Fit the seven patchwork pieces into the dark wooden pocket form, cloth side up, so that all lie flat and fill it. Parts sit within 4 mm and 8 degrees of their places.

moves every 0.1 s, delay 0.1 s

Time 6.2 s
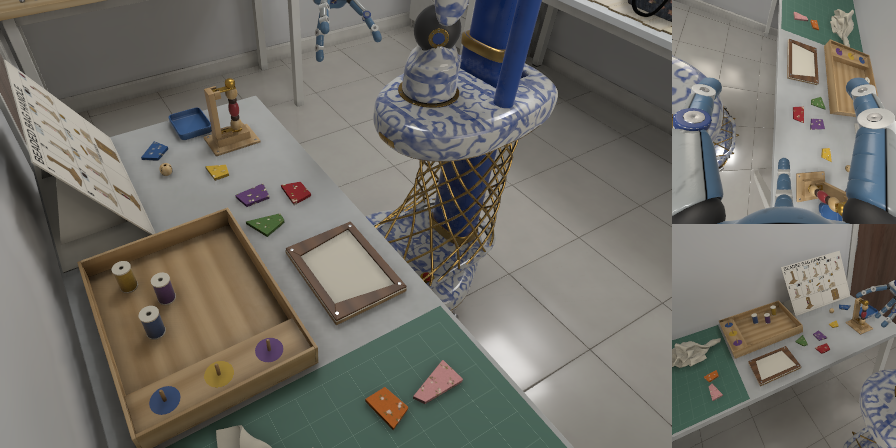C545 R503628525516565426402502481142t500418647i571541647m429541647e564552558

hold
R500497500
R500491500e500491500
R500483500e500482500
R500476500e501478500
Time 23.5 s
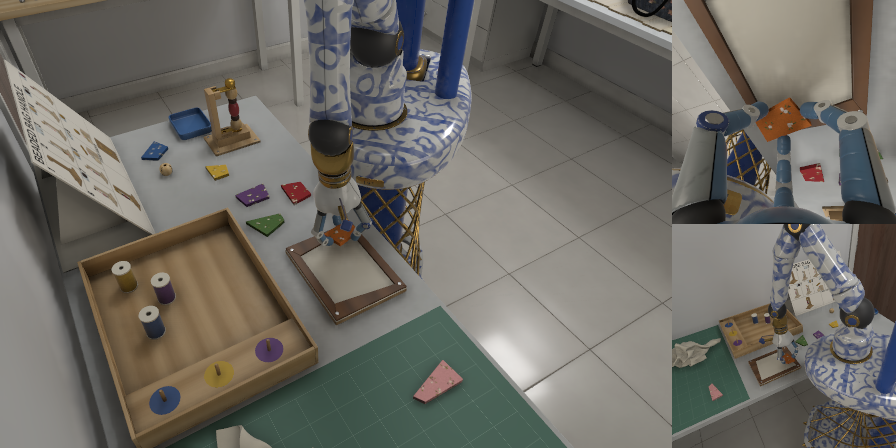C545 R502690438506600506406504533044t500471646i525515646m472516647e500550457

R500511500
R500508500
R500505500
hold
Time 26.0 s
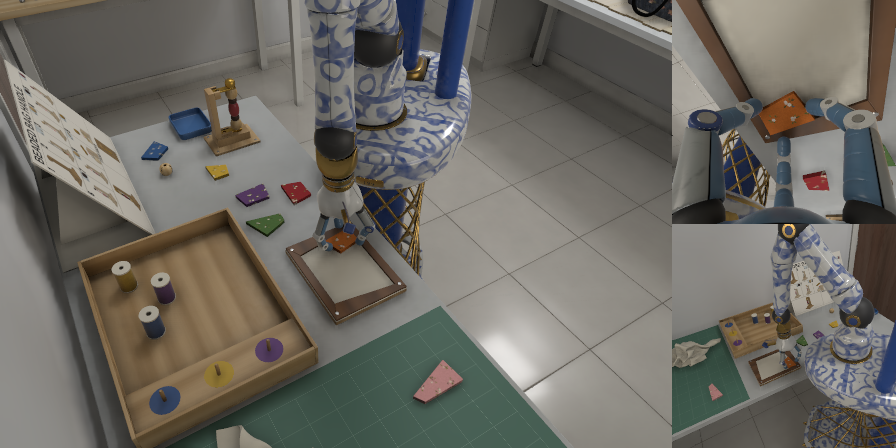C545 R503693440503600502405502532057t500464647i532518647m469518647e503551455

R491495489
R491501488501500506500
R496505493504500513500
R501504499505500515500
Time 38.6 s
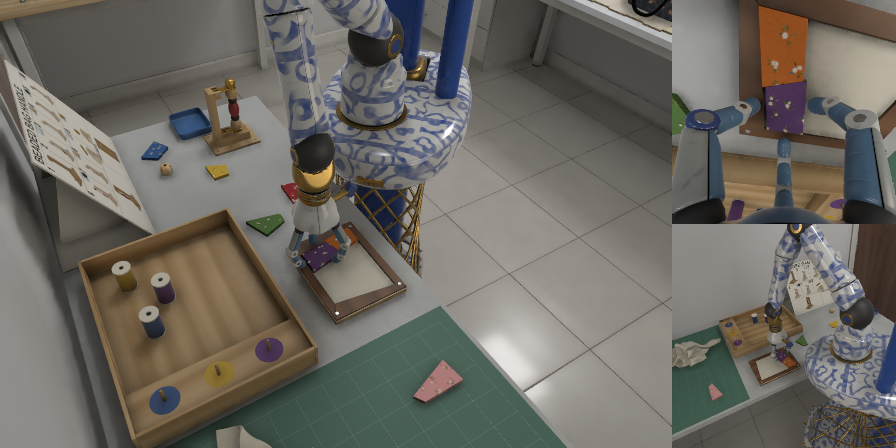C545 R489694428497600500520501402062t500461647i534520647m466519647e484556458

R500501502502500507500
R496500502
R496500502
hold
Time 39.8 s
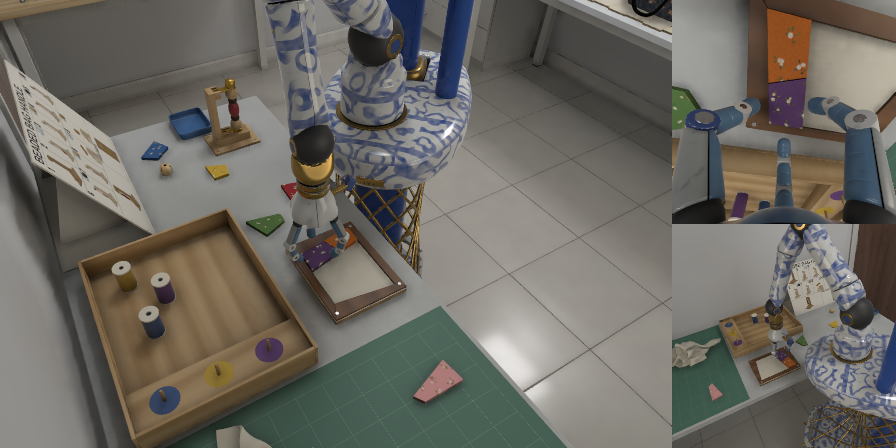C545 R489690429499600500521500402062t500461647i534520647m466519647e482554462

hold
R505496494498497501500t500503500i497498500m503498500
R511493488496493502500t500504499i495497499m505497499
R515493483493491503500t500512497i485492496m514492496
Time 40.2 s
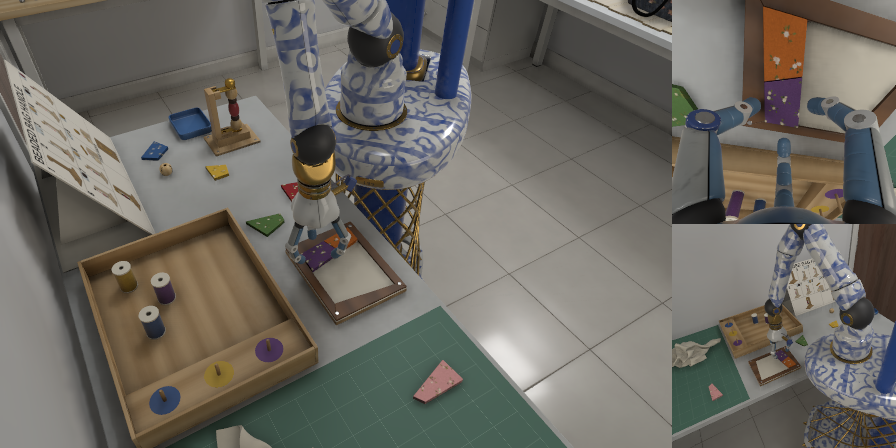C545 R491689426498600497526497403057t500463647i532518647m468518647e485553462

R517495480489490503500t500503499i497498499m503498499e529492492
R518496479488490504500t500499501i503501501m498501501e543491488
R519499486490491502500e561492482
R515499489492493502500i504502501e573496481
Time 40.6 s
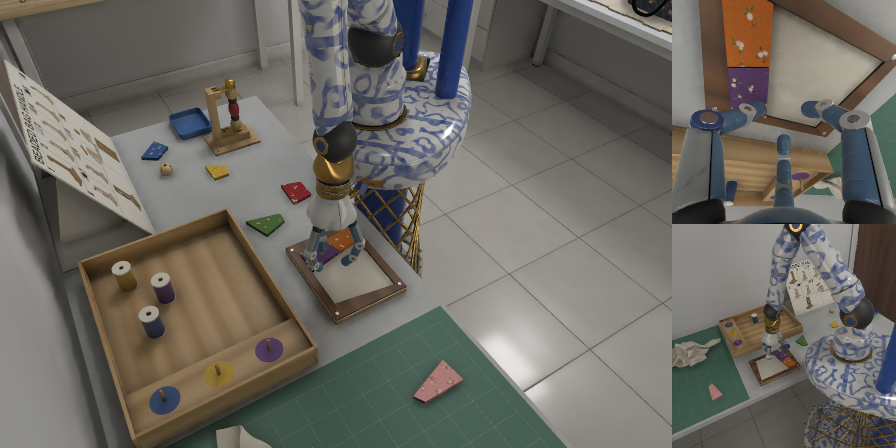C545 R498688418495598481539485409051t500466646i529516646m471516646e502550456

R510496487491495502500t500499500
R507495485491496503500m499501500
R507496487492496503500
R507498488492496503500
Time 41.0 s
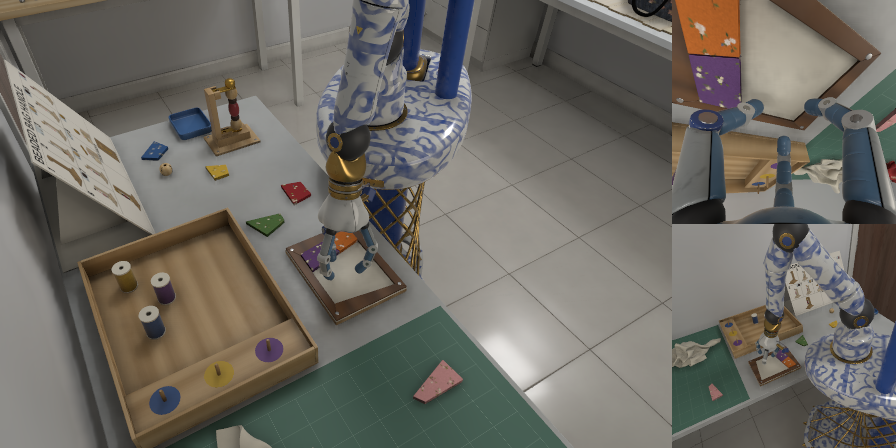C545 R502686413495595471545476414054t500465647i531517647m470517647e521550453

R508498488492496503500
R509499486491495503500e524508496
R518499476486491503500e534515493
R528498464480487504500e547524490
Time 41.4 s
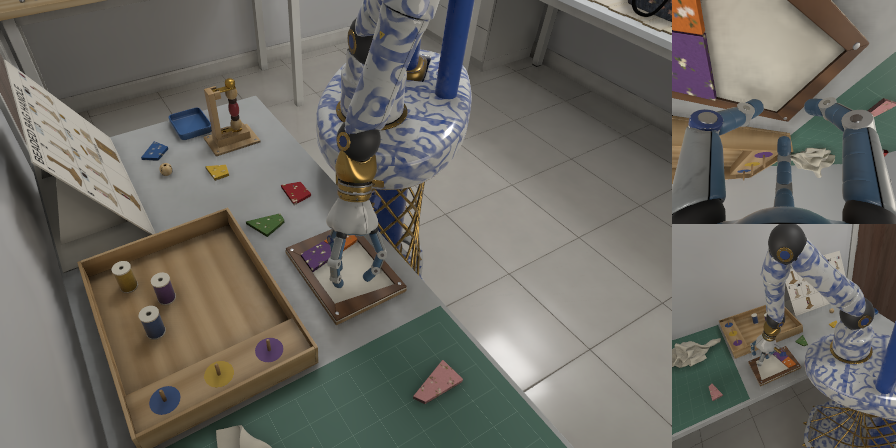C545 R507686405495589455554465424054t500465647i531517647m470518647e537555450

R537497458478484505500e550528490
R541497458481483506500e544527494
R542497458491482506500e526514499
R540498458503483505500e503500502
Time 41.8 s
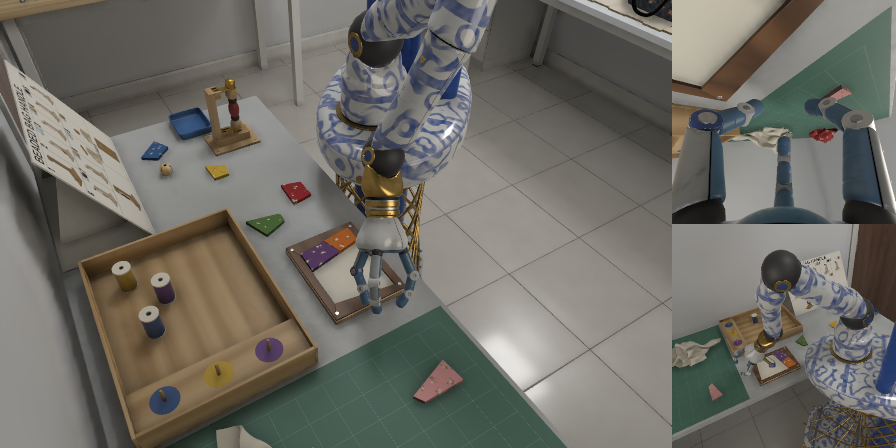C545 R524684386502576435573455449054t500465647i531517647m470518647e553564448

R528499468509488504500e488493500
R515498481509493503500e480491498
R509498490509496502500
R508500492509497502500
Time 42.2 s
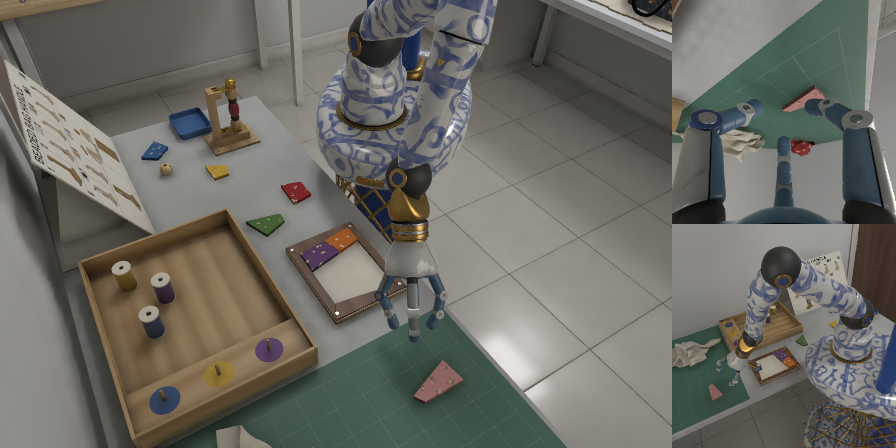C545 R533684377505584446581465453054t500465647i531517647m470518647e546561447

R508500491509497502500
R508503492510496502500
R507501490509496502500
R508496484509496502500
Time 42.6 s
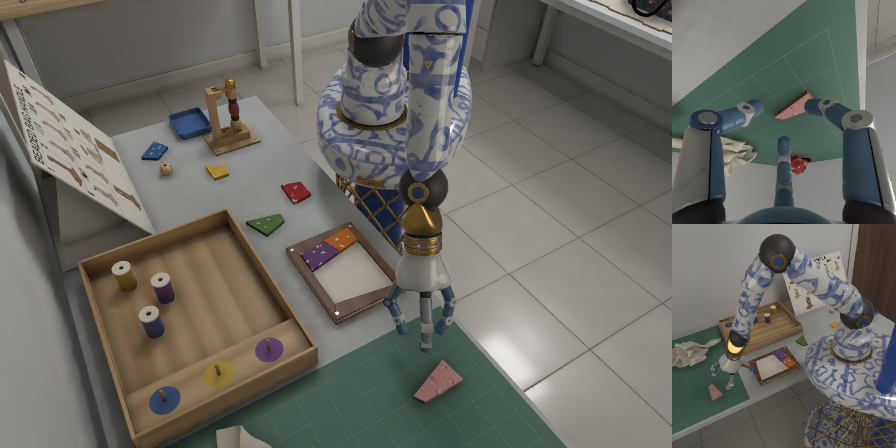C545 R536685373504591458585475453054t500465647i531517647m470518647e525560442

R510494482513495502500
R512496484517494502500
R514499485519493502500
R515501485520492503500
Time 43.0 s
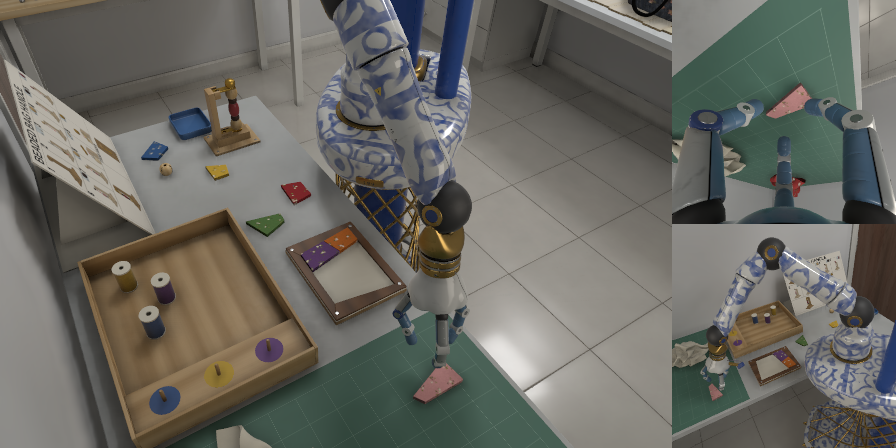C545 R540683366502598480589489456054t500465647i531517647m470518647e504573434

R513503485519492503500
R510505489513494502500
R507505493506496501500
R503503497502498500500
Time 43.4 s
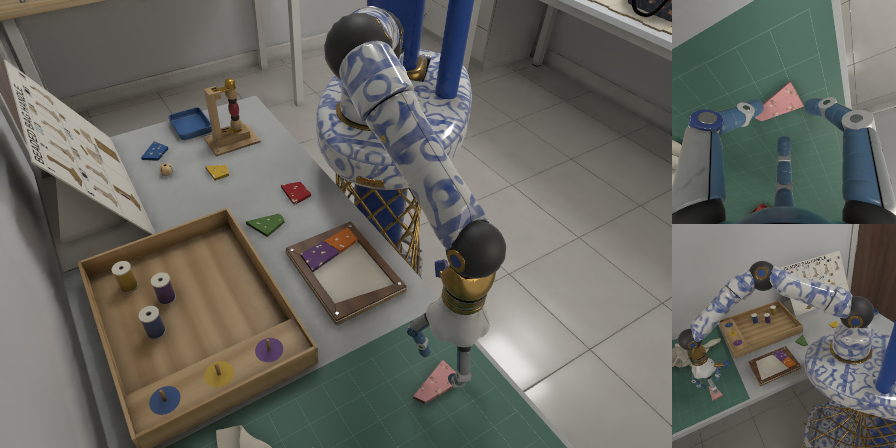C545 R545685362500600500593500464054t500465647i531517647m470518647e508587426

hold
hold
R500501501
R500507501
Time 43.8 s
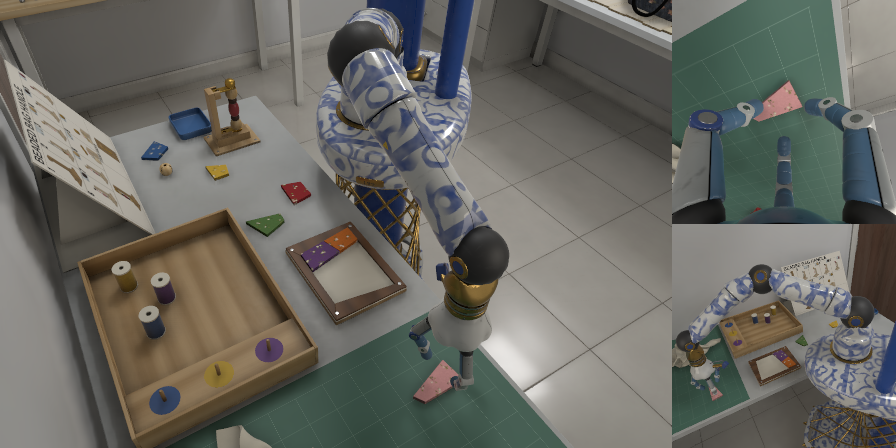C545 R545685362500600500593500464054t500465647i531517647m470518647e509588425

R500514501499499501500
R500520501
R500522501
R500519501
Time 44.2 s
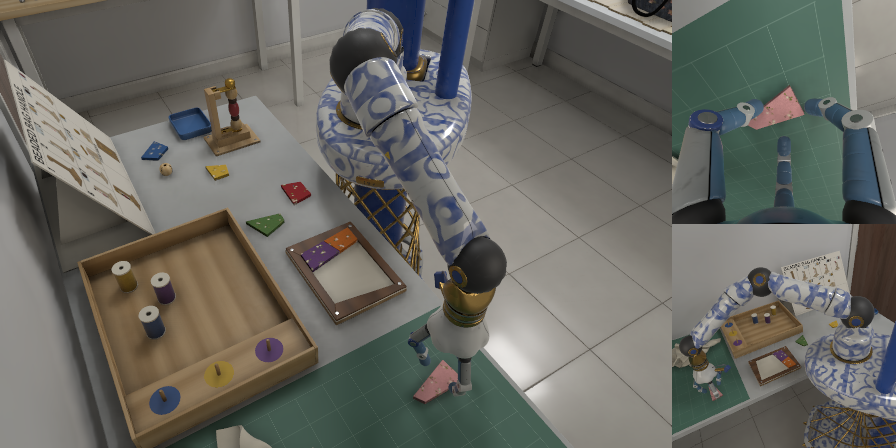C545 R545693362499600500594501465054t500465647i531517647m470518647e510592424

R500515501
R500510501
R500506500
hold
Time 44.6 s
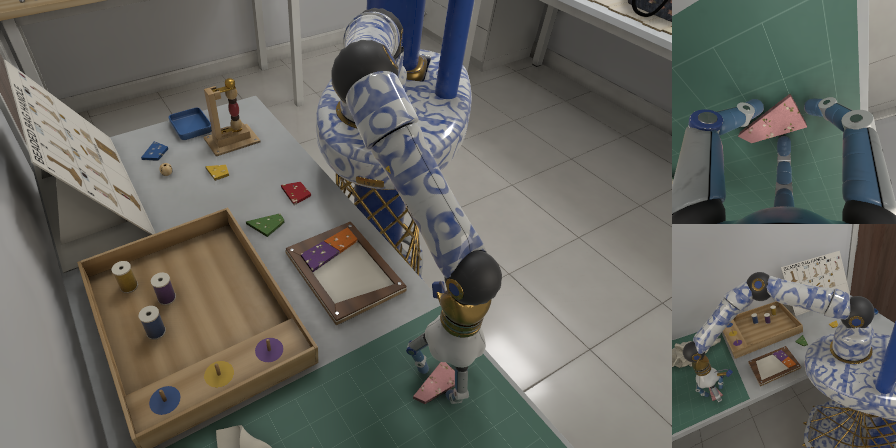C545 R545698362499600500594500465054t500465647i531517647m470518646e510594423

hold
Rt500503500i497499500m502499500
R500500500t500508500i493497500m507496500
R500499500t500512500i489495500m510494500
Rt500512500i490494500m510494500
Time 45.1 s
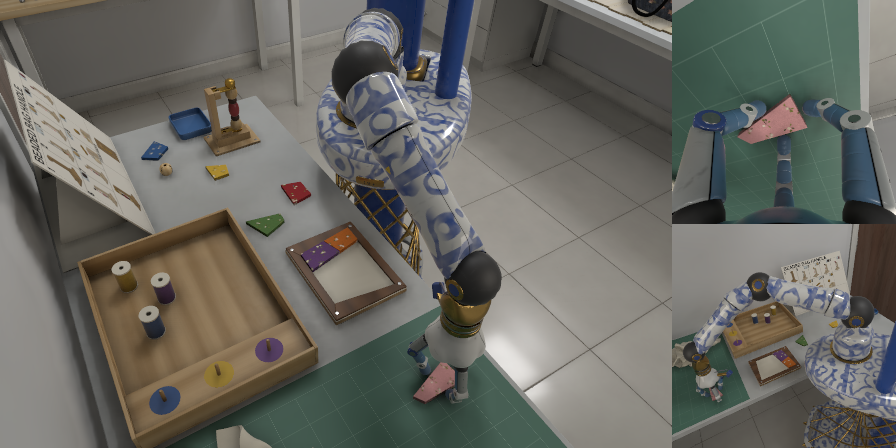C545 R545697362500600500594500465042t500472647i525515647m475515647e510594423

Rt500503500i490494500m501499500
Rt500503498i497498498m504497498
Ri497498497m505496497
Rt500504498m506496497
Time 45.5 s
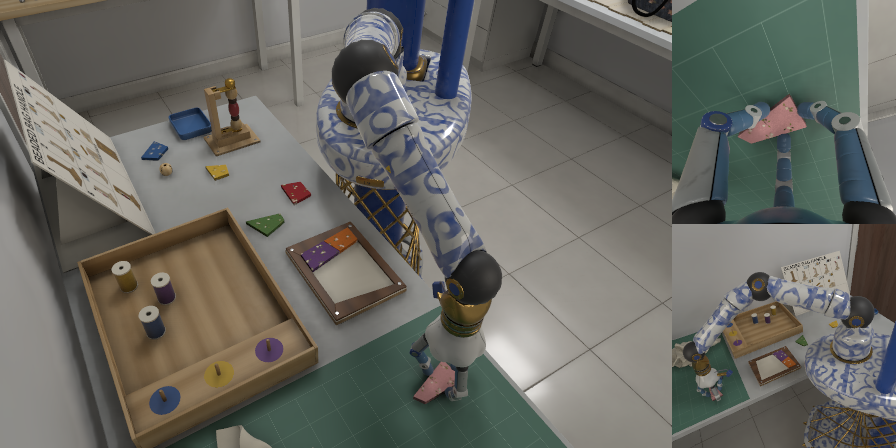C545 R545697362500600500594500465039t500473647i523513647m475514647e510594423

Rm505497498
hold
R500498500
R500494500
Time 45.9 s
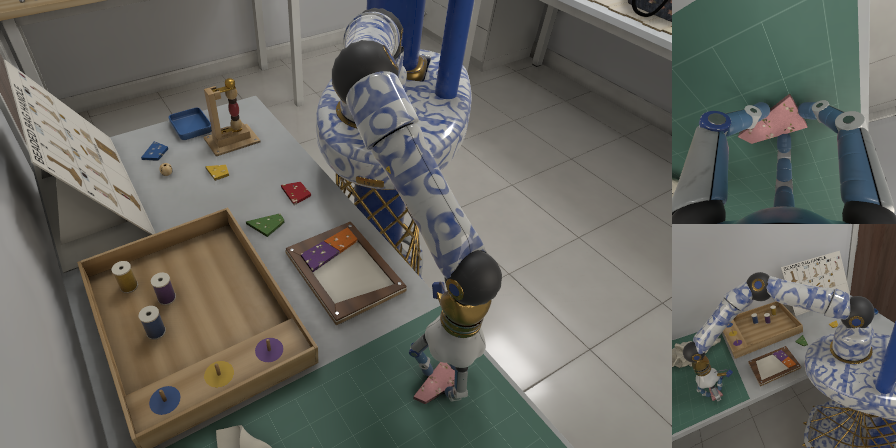C545 R545697362499600500594500465039t500473647i524513646m475515647e510594423

R500490500
R500487500
R500487500
R499489500
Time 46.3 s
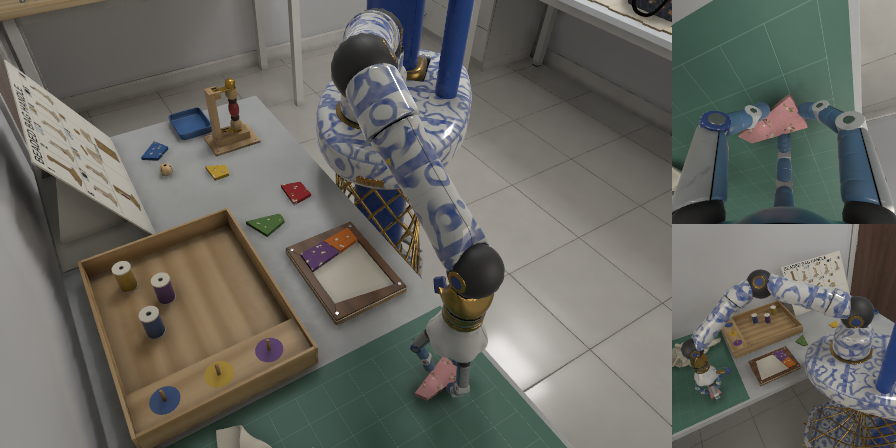C545 R545693362499600499594500465039t500473647i524513646m475515647e510592424

R499494500
hold
hold
R499494504498504499500
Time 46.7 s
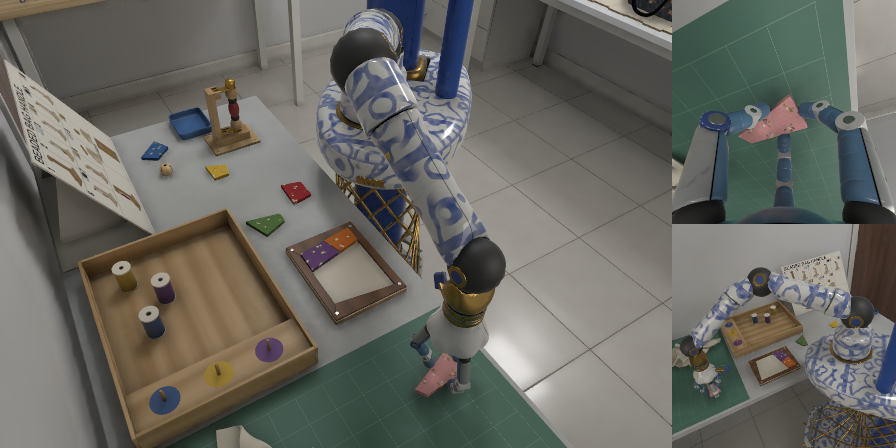C545 R545691362499600500594500465039t500473647i524513646m475515647e510590425

R497489508493508498500
R493488513485514497500
R492491517479517495500i497500500m504496499e496451526
R493494516483513494500e502461522
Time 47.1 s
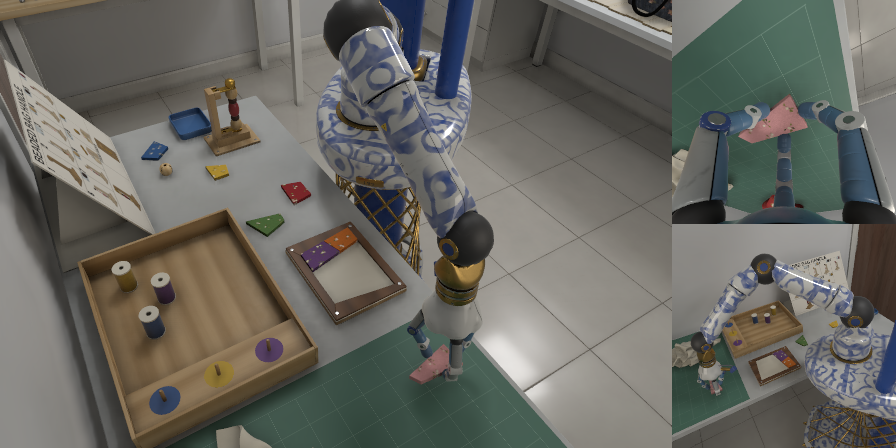C545 R542687366502598479586488450039t500473647i524514646m475515647e507575432

R496497511490507495500e507476515
R498499506494505497500e510485509
R497499505494504497500e513487508
R497499506494504498500e518486508
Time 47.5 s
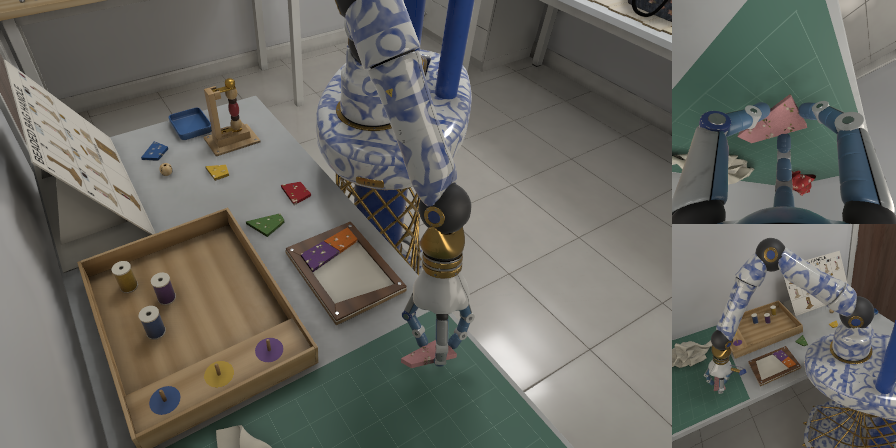C545 R541686370505594467580476445040t500473647i523514647m475515647e512566437

R497500506494504498500e525488508
R498500505494504498500e535488509
R498502508495504498500e550491510
R497504510496505498500i498498499m505496498e571498513
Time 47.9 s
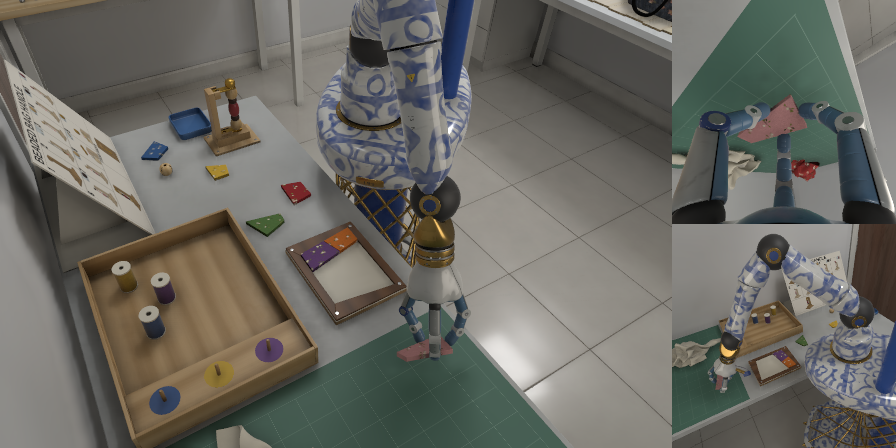C545 R540687372507591459575468442040t500473647i523514647m475515647e526562441

R496498509493507497500e587505520
R494494514488510493500e585513524
R490492515482514491500e566518520
R485494519482517489500e539515512
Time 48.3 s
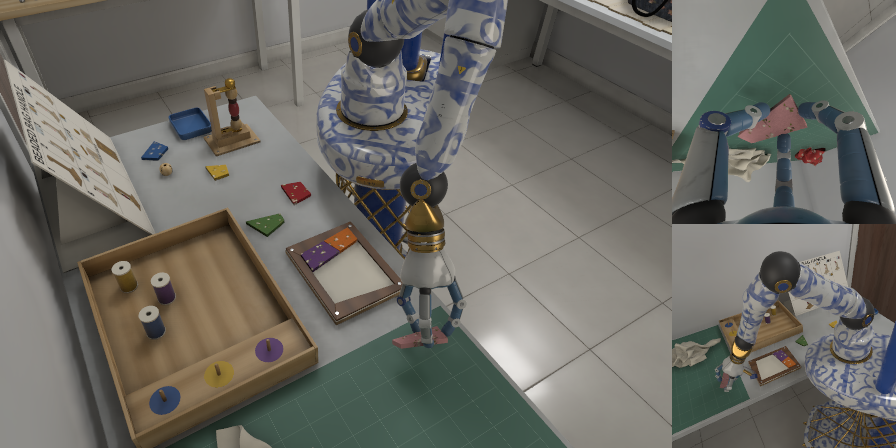C545 R539686377509584447565455439039t500473647i524514647m475514647e552564447

R480496529488522486500e514505505
R476498539496528482500e496494502
R477499539506530481500e477481503
R479500536515529483500e462471506
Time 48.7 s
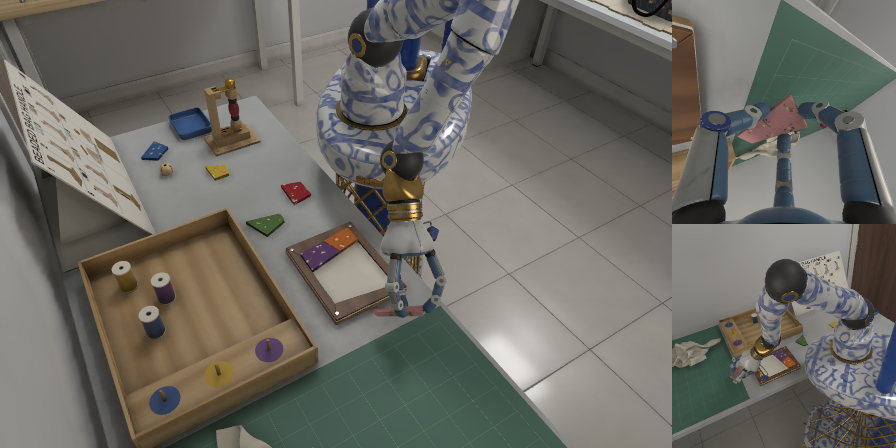C545 R530684391505576436523436427039t500473647i524514647m475514647e557563451

R480501537522528486500e450465511
R482501537526526489500e442466512
R486500530524521492500
R489500523521517495500
